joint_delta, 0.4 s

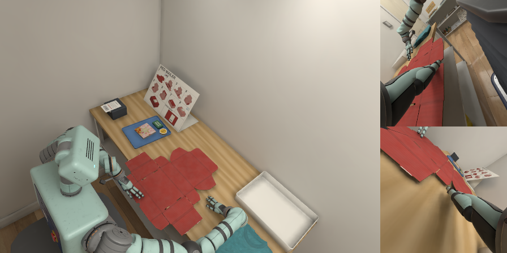R joints 55 42 -25 46 122 -93 -59, 600 -292 791, 7 10 -99, 16 98 11, 25, tips 46 87 62, 22 121 81, 4 128 86. L joints 36 57 -61 139 54 -69 41, 299 92 789, -1 1 -100, -45 89 2, 25, tips 46 -87 63, 23 -121 82, 4 -129 85. Torso joints 216. Base. Camera 3 -562 2012, 52 48 -70, 75 -65 11

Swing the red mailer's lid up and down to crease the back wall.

R511459497493490514492499t500500500i500500500m500500500 L488491492477482519481499t499500500i499500499m500501501 B500500500
